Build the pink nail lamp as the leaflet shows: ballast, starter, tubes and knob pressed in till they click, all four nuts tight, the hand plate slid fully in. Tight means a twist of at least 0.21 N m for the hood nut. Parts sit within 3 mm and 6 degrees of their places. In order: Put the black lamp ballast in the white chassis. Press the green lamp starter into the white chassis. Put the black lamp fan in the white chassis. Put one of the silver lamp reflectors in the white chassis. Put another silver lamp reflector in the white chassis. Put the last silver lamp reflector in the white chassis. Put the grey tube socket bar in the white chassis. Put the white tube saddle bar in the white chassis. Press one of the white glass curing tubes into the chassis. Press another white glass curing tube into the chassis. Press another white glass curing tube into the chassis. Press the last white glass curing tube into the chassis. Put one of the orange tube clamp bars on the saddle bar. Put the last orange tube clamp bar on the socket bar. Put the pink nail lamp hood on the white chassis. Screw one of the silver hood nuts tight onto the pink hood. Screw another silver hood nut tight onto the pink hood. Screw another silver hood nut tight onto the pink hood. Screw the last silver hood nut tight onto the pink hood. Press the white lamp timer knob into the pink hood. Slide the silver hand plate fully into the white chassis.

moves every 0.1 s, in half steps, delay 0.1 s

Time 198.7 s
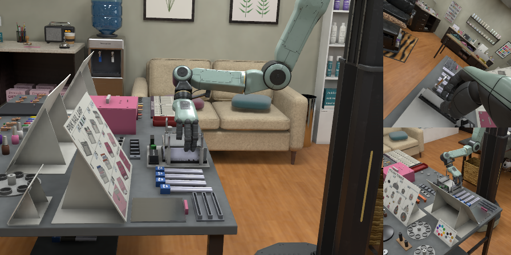C516 R500625632501600492512492401010t519542649i531571650m508571650r487549580e576565665

R491438507500506500500
R483436514500514498500t500497500i500503500m500503500
R472450521500524498500t500493500i500507500m500507500
R461466526500530498500t500490500i500510500m500509500
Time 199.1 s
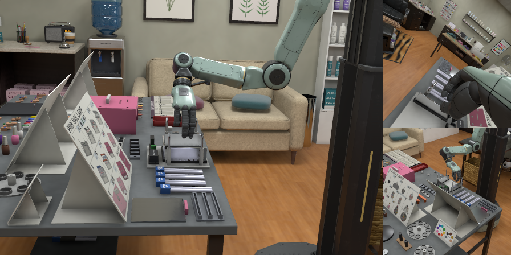C516 R497612634500600492503492400013t519540649i531572650m508573650r487549580e576565666

R457480530502534498500t500489500i500511500m500511500
R457490532502536498500t500490500i500510500m500510500
R457494530502536500500
R457498530502536500500
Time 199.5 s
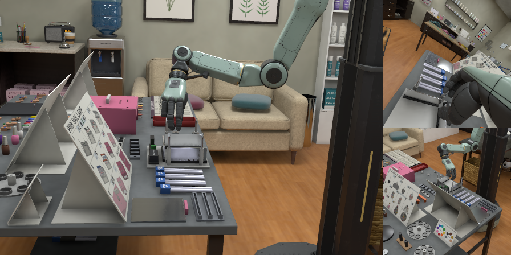C516 R487608641500600493477493403039t519527649i531585650m508586650r487549580e574564668

R459500532502536500500
R459500532502536500500
R457502530502536502500
R457504530502534502500
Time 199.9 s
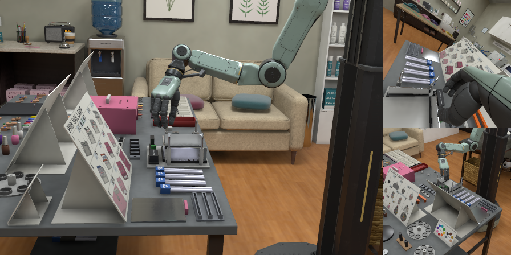C516 R478608648499600494451494413042t519526649i531587650m508587650r487549580e573564670

R459506530502534500500
R459508530502536500500
R459510530502536500500
R459510530502536500500
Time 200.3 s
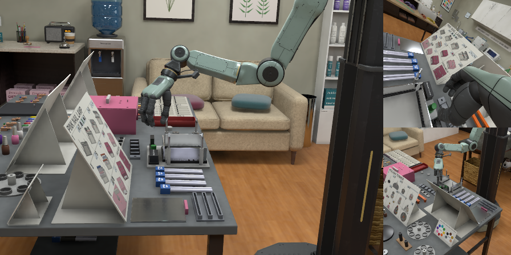C516 R468610655498600495429495430042t519526649i531587650m508587650r487549580e572563670

R459512530504536500500
R457514530504536500500
R459516528502536500500
R459520528502536500500
